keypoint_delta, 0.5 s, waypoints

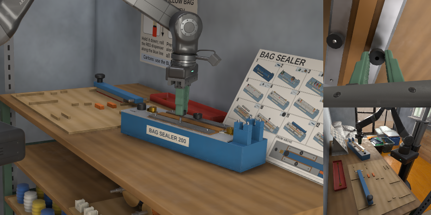R 68 343 1393, 0 100 0, -37 0 -93, 23. Base. Camera 461, 1 24 97, 100 -4 0

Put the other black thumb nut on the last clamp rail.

R498507500491501478508501521 B500500500
